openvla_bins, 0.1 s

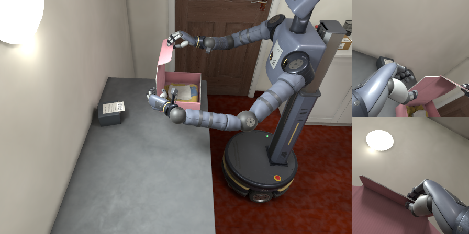R -30 -387 1464, -89 43 14, -42 -66 -63, 0, tips 16 40 123, 22 54 126, 4 54 126, -13 54 123, -28 53 110. L -85 -129 1325, 5 -54 84, 100 4 -3, 30, tips 15 -25 124, 21 -70 126, 4 -69 126, -12 -70 122, -28 -71 109. Base. Camera 1879, 1 -71 -70

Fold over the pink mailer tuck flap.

128 129 129 128 126 130 0 128 128 128 128 128 128 128 128 128 128 128 128 128 128 128 128 128 128 128 128 128 79 128 128 128 128 128 128 128 128 128 128 128 128 128 128 128 128 128 128
